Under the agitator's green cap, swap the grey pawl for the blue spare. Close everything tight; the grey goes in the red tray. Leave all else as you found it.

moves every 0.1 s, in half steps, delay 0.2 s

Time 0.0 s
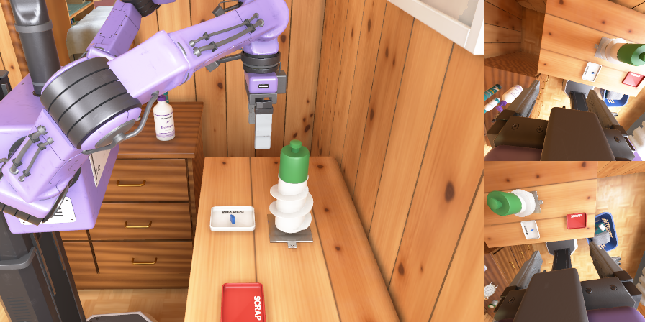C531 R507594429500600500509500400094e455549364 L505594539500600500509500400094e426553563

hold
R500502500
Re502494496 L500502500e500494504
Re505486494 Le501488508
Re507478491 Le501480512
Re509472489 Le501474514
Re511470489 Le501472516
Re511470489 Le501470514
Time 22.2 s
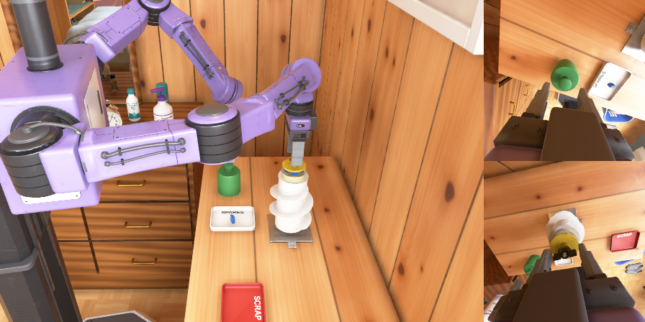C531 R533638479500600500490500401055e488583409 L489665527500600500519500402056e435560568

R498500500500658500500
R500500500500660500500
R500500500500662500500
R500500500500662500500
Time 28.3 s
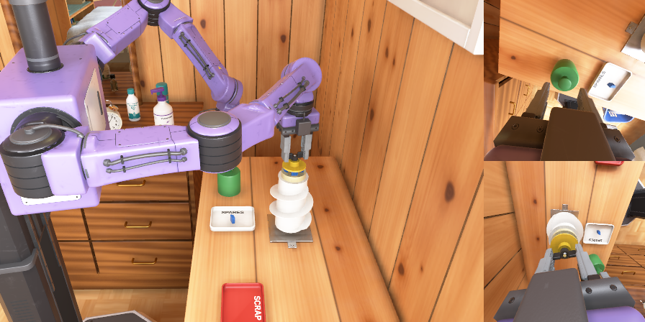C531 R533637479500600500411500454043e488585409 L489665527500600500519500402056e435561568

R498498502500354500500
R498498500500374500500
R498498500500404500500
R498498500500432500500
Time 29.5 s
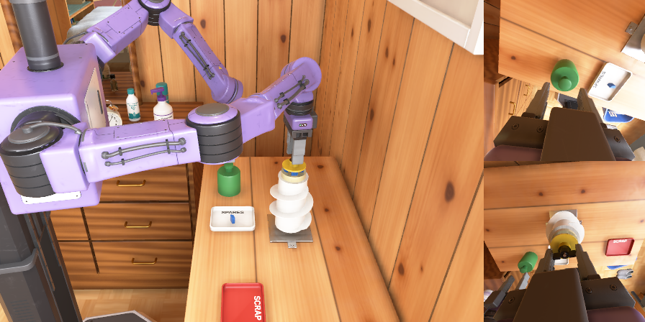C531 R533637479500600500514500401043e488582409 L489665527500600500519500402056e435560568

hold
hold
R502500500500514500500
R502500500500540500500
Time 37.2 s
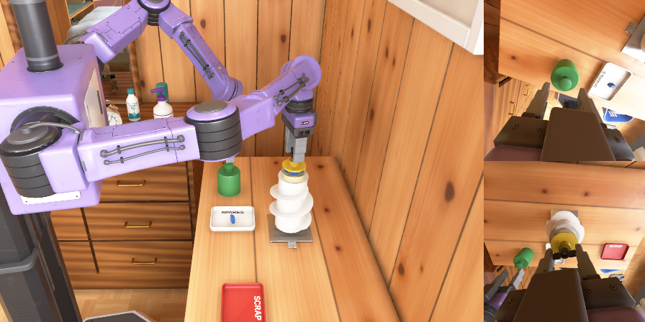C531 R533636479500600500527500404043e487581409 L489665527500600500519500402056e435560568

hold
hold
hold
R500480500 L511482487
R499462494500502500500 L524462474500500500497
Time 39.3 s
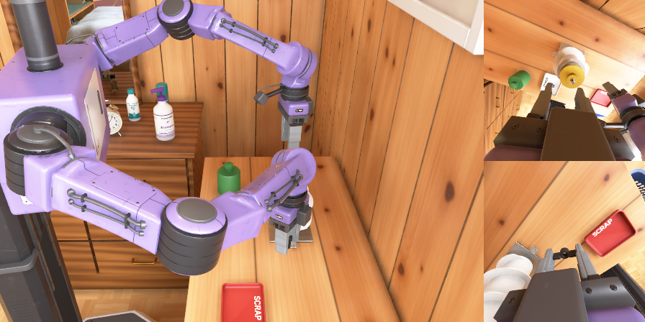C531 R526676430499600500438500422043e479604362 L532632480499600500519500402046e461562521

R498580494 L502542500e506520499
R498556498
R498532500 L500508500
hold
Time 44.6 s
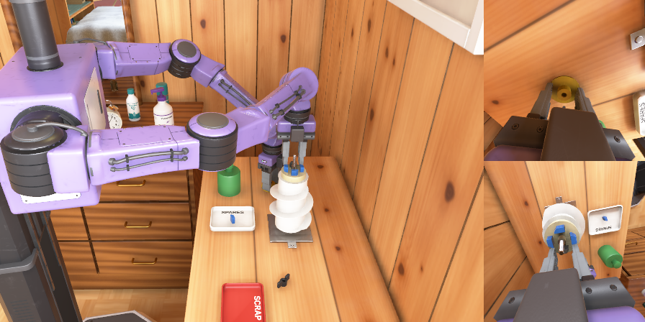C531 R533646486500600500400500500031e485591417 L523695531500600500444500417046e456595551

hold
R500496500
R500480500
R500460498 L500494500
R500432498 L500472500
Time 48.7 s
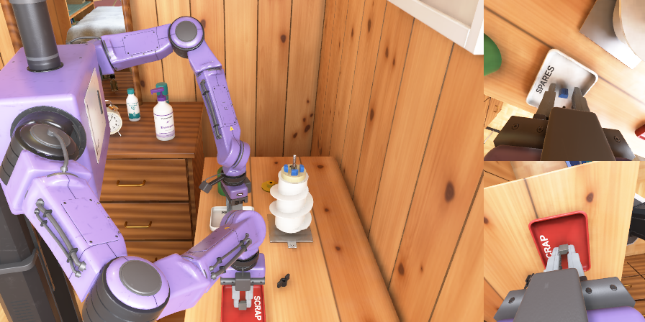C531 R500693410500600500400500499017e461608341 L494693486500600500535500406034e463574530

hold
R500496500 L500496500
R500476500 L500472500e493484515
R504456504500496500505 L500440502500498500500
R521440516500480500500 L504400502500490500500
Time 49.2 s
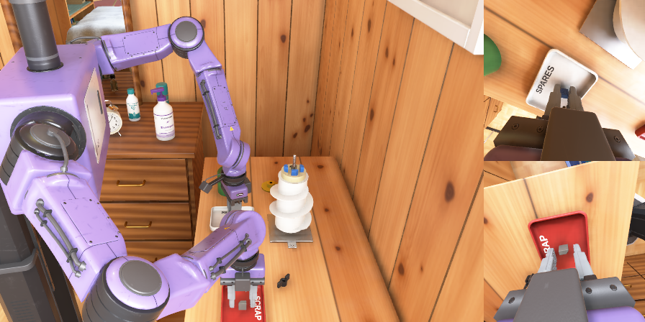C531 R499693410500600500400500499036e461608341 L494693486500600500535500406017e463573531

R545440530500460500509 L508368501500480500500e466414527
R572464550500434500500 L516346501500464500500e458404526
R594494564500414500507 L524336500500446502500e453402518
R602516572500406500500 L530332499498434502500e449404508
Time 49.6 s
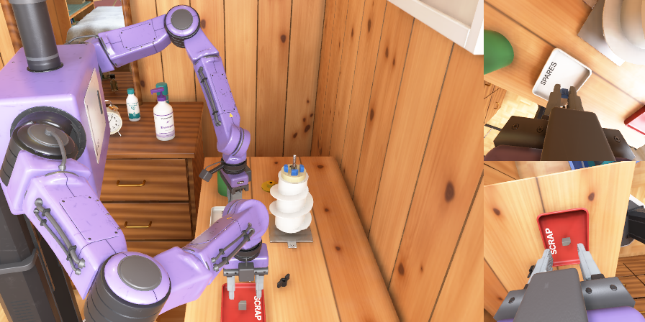C531 R503684413500600500401500488050e465605343 L495677486501600500540500408017e458562535

R600524570500408500503 L534332499498428502500e448410500
R583524557500424498500 L538332499498424500500e449418492
R562516543500442498500 L548336498500422500500e456430480
R536512527500464498500 L574354498500418502500e477454462
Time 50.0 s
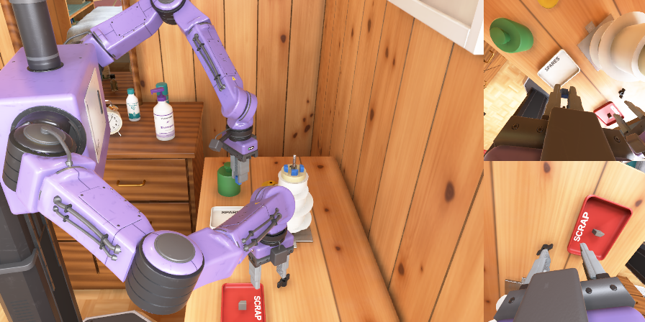C531 R518686423499600500418499443060e476607357 L499652486500600500568499427017e450547536

R519506514 L604380497500414502500e503484444
L632418497500416502500e534522429
L646456496500422500500e554554421
L632494497500436498500
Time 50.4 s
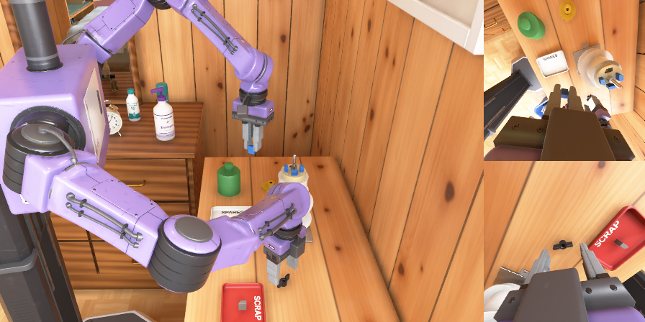C531 R524688428500600499431499428060e478607362 L511630486500600500593500464017e449543529

R500500500 L604524497500452498500
L564552499
L532570499500486498500
L512576501
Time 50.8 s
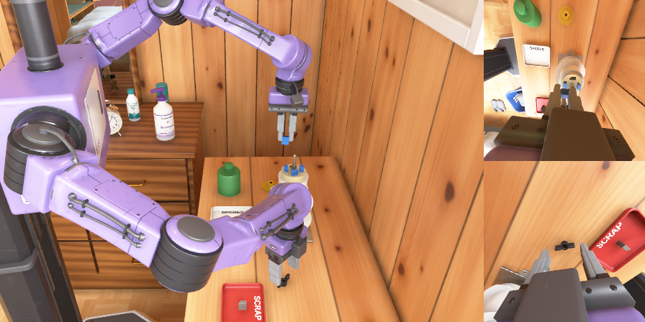C531 R525688428500600499431500427060e478607362 L531628485499600500600501497017e458554518

L504572502
L500550502
L500530500
hold
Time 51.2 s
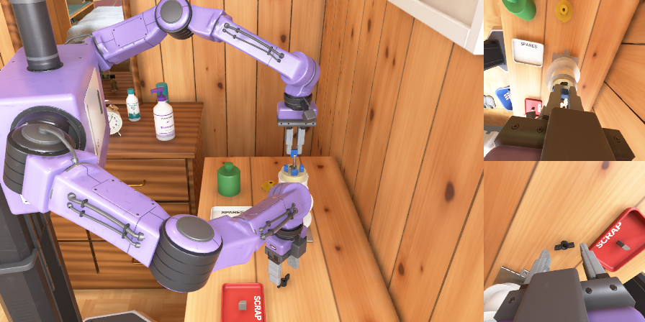C531 R525688428500600500431500427060e478607362 L533639486500600500600500501017e460559517

hold
hold
hold
R500518500500502500497 L500506500
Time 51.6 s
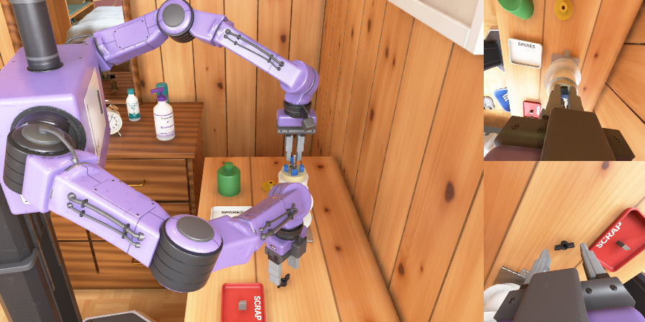C531 R525688427500600500431500427060e478607362 L533642486500600500600500501017e460560517

R500536500 L498512498
R500548500 L498516498500498500500
R502544500 L500518500
R500532500 L500518500
L500516502
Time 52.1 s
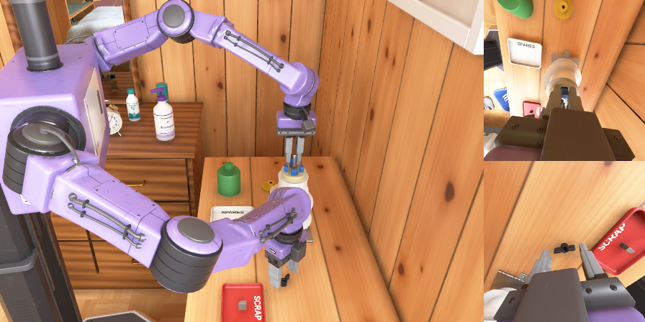C531 R525693427500600499431500428057e478610364 L533643485500600500600500501017e461560516

L500512500
hold
hold
hold
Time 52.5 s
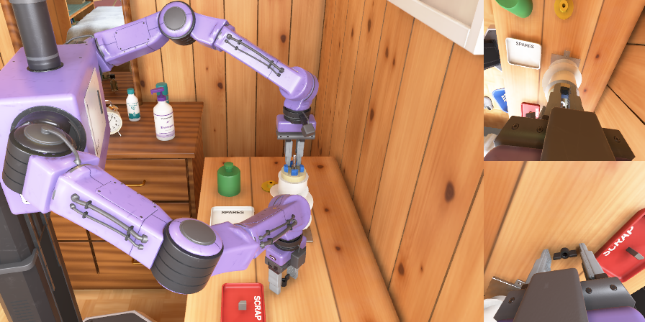C531 R525696427500600500431500428057e478611365 L533646485500600500600500502017e461562516

R500500500500502500460
R500500500500502500460
R500500500500500500460
R500500500500500500490
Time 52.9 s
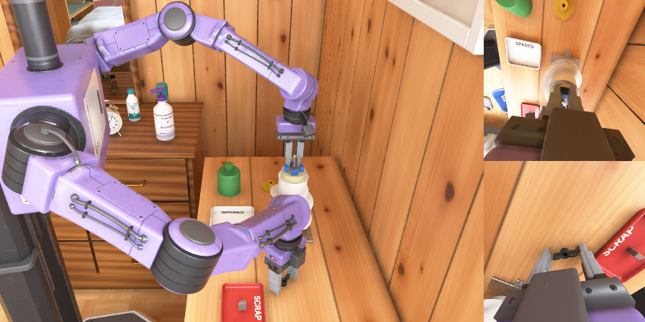C531 R525696427500600500430500428043e478611365 L533646485500600500600500502017e461562516

R500500500500500500490
R500500500500500500490
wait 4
L500502500500500500512
hold
hold
hold
L500486500e499498508
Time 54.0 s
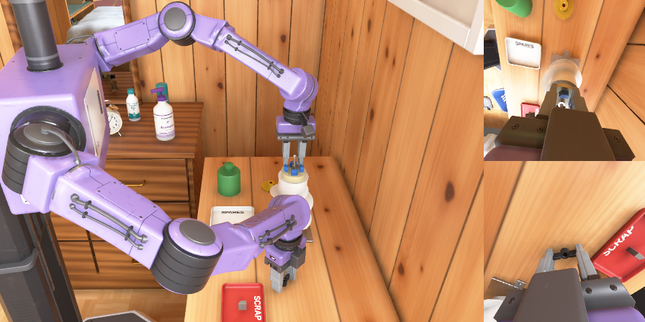C531 R525696427500600500430500428043e478611365 L533646485500600500600500502029e461562516

L498460500
L498432502
L499406506
L493410531500508500503
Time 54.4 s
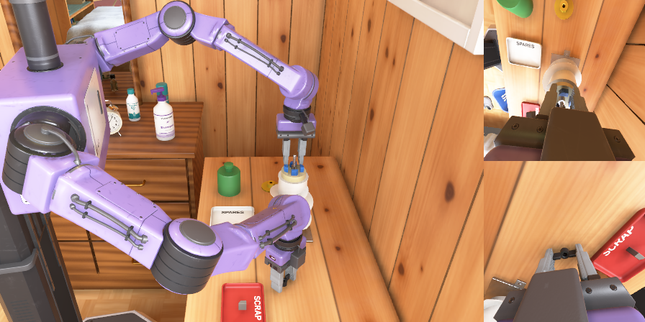C531 R525696427500600500430500428043e478611365 L533642485500600500600500502029e460560517

L484432572500522500500
L475476612500536500504e471466589
L471518635500546500500e473484607
L471560637500552500503e479510608
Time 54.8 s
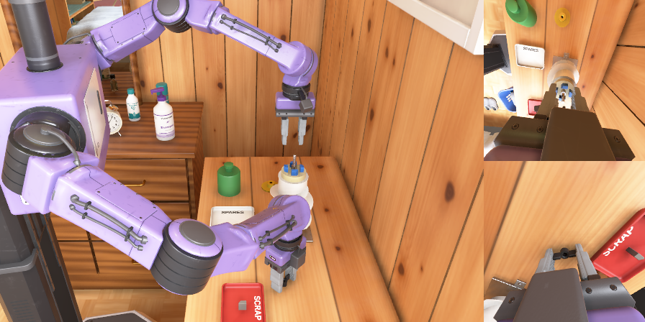C531 R525696427500600500430500428043e478611365 L532630493500600500600500493036e456552524

L474596621500554500500e490532593
L476624600500554500503e498550576
L479642584502552500500e507566562
L482650574502550500503e512576549
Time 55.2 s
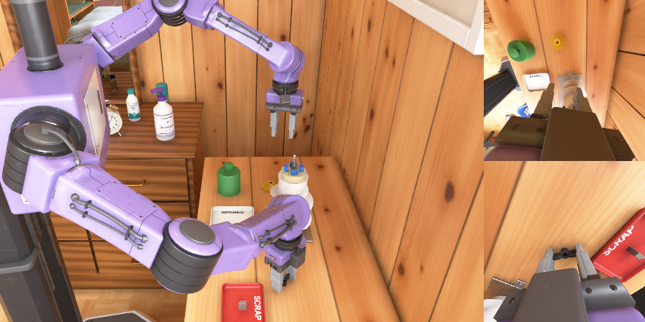C531 R525696428500600499430500428043e478611364 L527642513500600499594499465042e454556539

L484652570502548500500e514586543
L483652566500546500503
L485650559500542500500
L488636547500534500500
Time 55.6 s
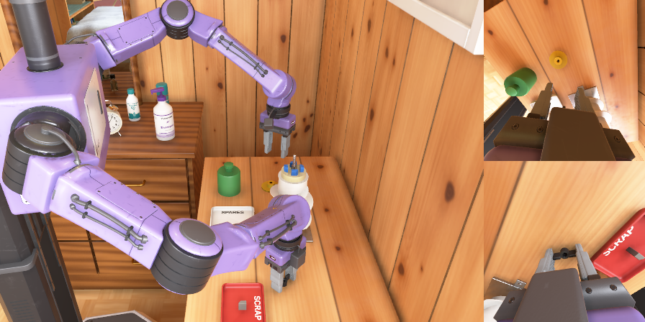C531 R525696427500600500430500428043e478611364 L525666524500600500581500442048e456568547

L493614531
L495580516
L499546506500504498500
hold
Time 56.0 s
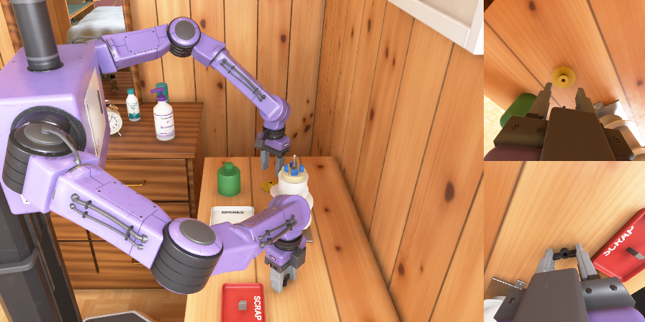C531 R525696427500600499430500428043e478611364 L523685531499600500572500431048e458580548

hold
L500502500
hold
hold
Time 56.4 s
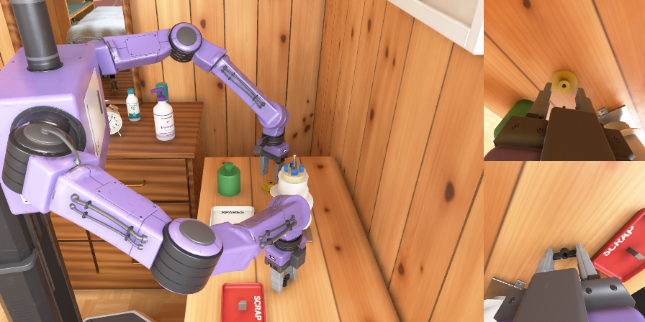C531 R525696427500600499430500428043e478611365 L523687531500600500572499430048e458582547

L500518500500500500497
L500536500
L500546500e505538494
L500546500e501536494
L500532500e502530498
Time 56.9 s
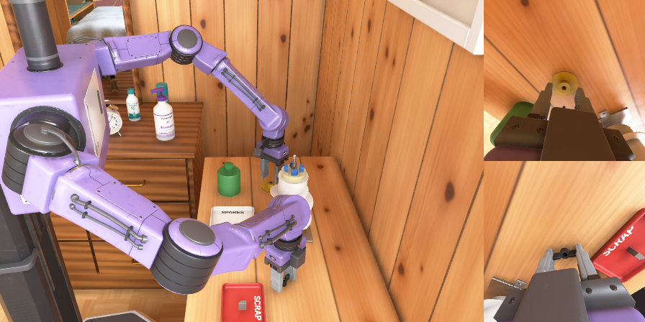C531 R525696427500600500430500428043e478611365 L523691531500600500572500430045e459585546

Le504516496
hold
L500502500500500500460
L500500500500500500460
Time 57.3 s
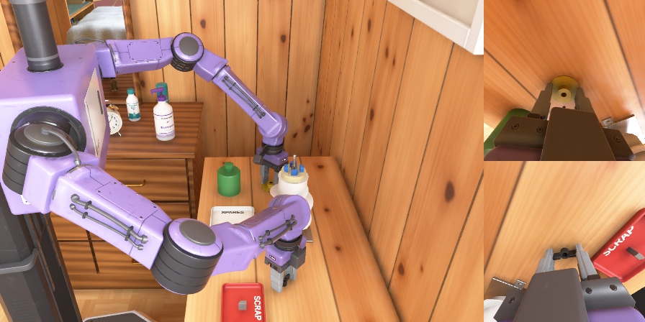C531 R525696427500600500430500428043e478611364 L523695531500600499572500430045e459589546

L500500500500500500460
L498500500500500500490
L498494500500500500490
L500472500500500500490
L500442498
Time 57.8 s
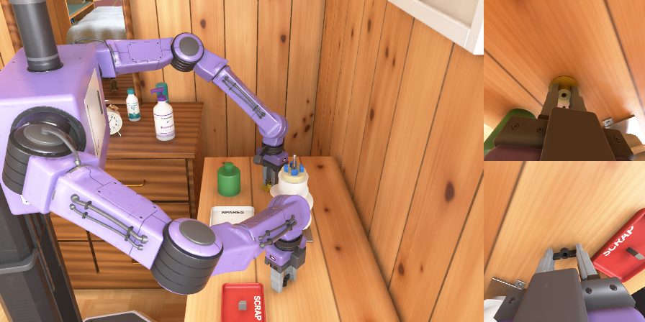C531 R525696427500600500430500428043e478611364 L523695531500600500572500430025e459588546

L503402492500504500500e489434517
L502370482500508500500e483414517
L507350465500514500500e481410512
L508342451500522500500e482410502
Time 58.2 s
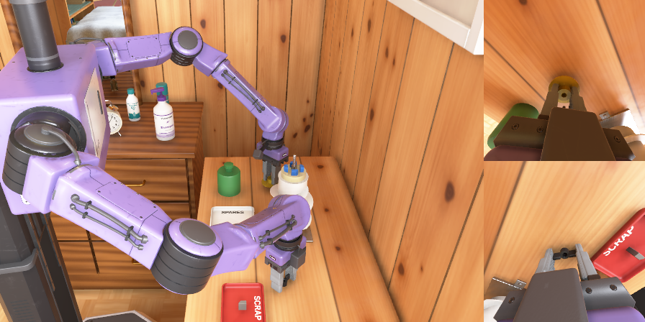C531 R525696427500600500430500428043e478611364 L523686530501600500571499430025e457580548

Re496506498 L509342441500526502500e483418491
L511342435500528502500e485424483
L512342433500530502500e488434477
L512344429500530500500
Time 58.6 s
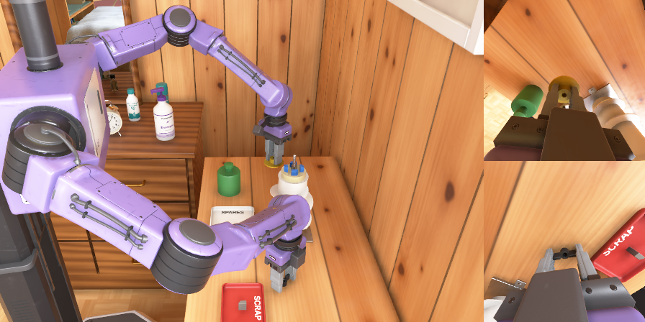C531 R525696427500600499430500428043e478611364 L525662523501600500563499422025e454566548

L515354414500532500500
L518370398500532500500
L524400376500534502500e521480420
L526430359500532500500e534502407
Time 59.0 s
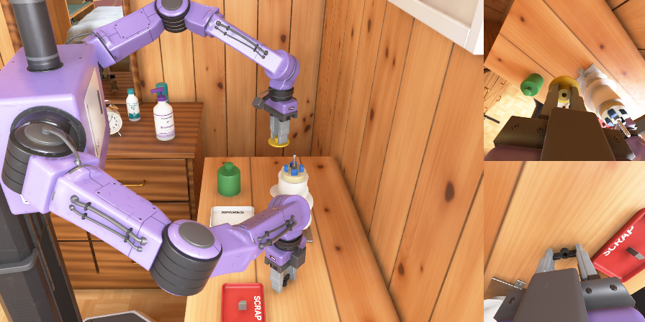C531 R525696427500600499430500428043e478612364 L527639512501600500550499413025e453557542

L528462353500530500500
L524486359500526500500
L519510392500520500500
L512528429
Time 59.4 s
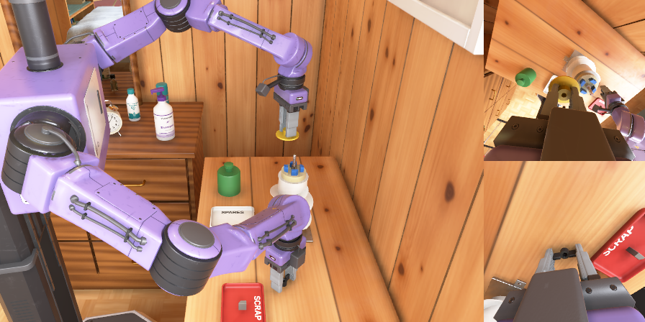C531 R525696427500600500430500428043e478612364 L531628491500600500534500406025e459558527

L507528463
hold
hold
hold
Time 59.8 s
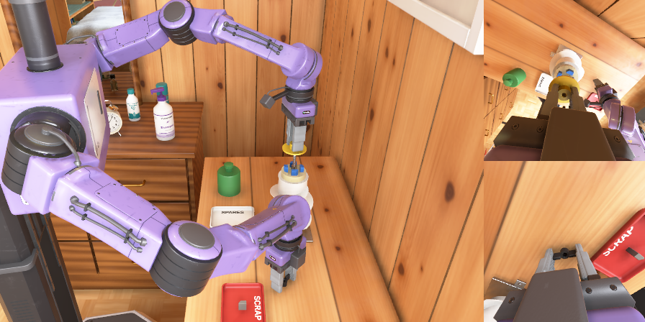C531 R525696427500600500430500428043e478612364 L533631479500600500528500404025e461562519

hold
L500506500
L500514500
L500522500
L500528500
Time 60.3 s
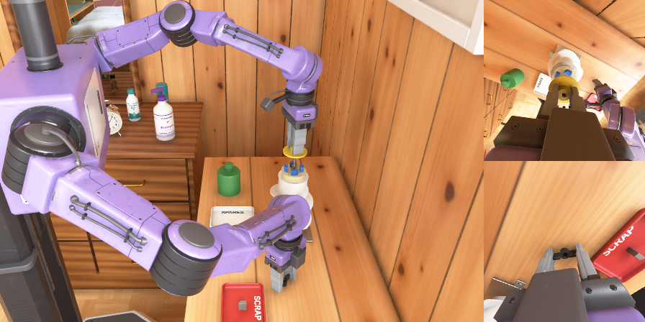C531 R525696427500600500430500428043e478612364 L533632479500600500528500404025e461562519

L500536500
L500542500
L500542500
L500538500
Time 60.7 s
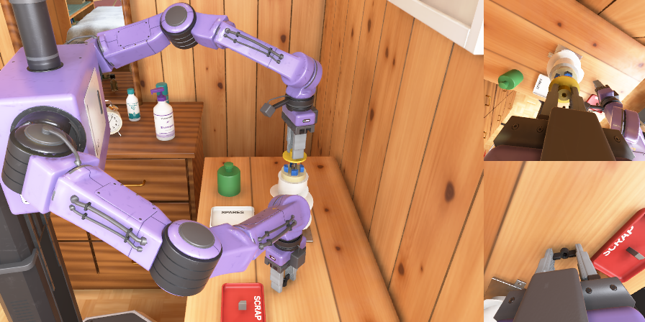C531 R525696427500600500430500428043e478612364 L534636479500600500528500404025e462564519

L500524500e502514506
L500512500500502498500
hold
hold
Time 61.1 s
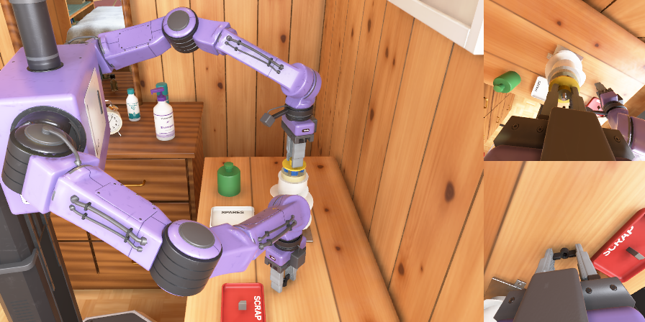C531 R525696427500600500430500428043e478612364 L534642479500600500528500404025e463567519

hold
hold
L498502500500500502522
hold
hold
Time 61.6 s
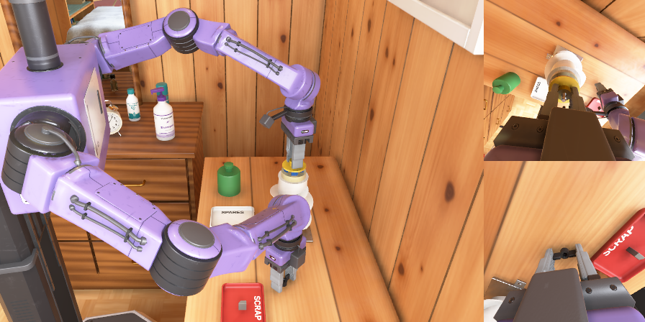C531 R525696427500600500430500428043e478612364 L534642479501600500527500404025e463567520

hold
R500486500 L500486500
R500460500 L500464500
R501422506502496500500 L495440506
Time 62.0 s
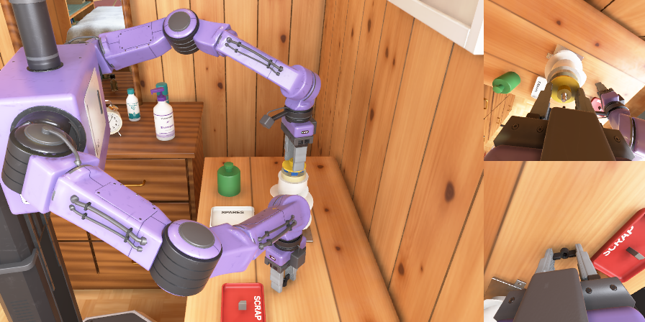C531 R525696427500600500430500428043e478612364 L533642479500600500527500404047e463567519

R501384514500490500500 L485422517
R502358528500478500500 L463426541500500498503
R506346542500464500500e521432508 L436450572e456432592
R509342553500452502500e526430522 L414480596500500500504e442436619
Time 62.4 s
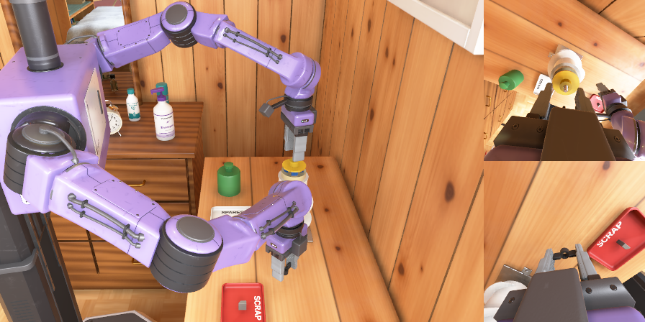C531 R525681429501600500433500425043e479604362 L532632481500600500527500404047e460560522

R509342561500444502500e527428534 L399506609e433450630
R510342565498442500500e528420544 L395528611
R510344567498440500500e527418554 L395548609
R512350575500438500500 L398568603500500502504
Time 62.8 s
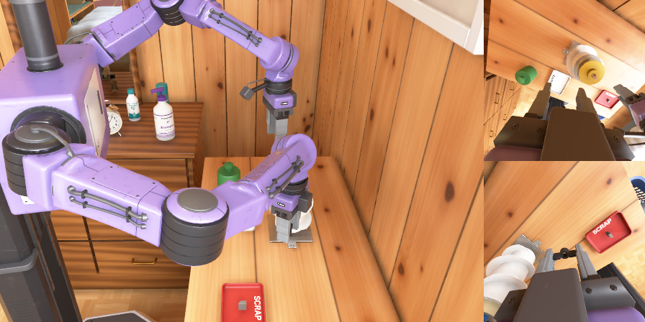C531 R527657438500600500456500410043e483593366 L518631496501600500527500404051e451551541

R516362589500436500500 L404584598
R517386611500434500500 L410596594
R521414635500434500500 L413602592e451530580
R524446646500436500500 L419604587498500502504e456538574
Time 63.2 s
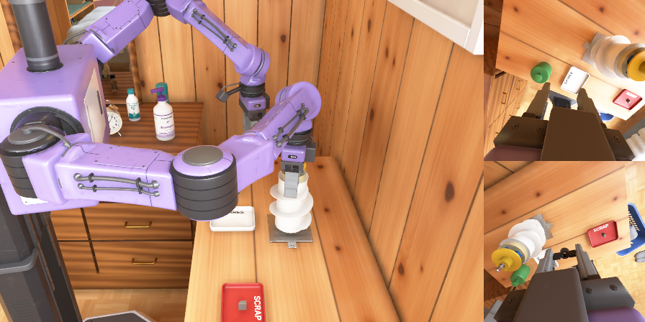C531 R529635451500600500488500401043e487581378 L503642512501600500527500404055e441551556

R524472646500442500500 L424608579e463544565
R521498625500452498500 L441602561e478542546
R514522589502468498500 L461590537500500500500e496538524
R508530551502482498500 L479566518e507530509
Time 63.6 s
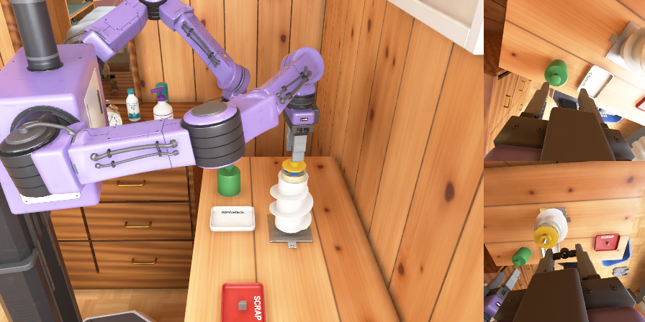C531 R532628473499600499520499402043e488576402 L491659525500600499527499404059e435557567

R506526522 L492538505
hold
hold
hold
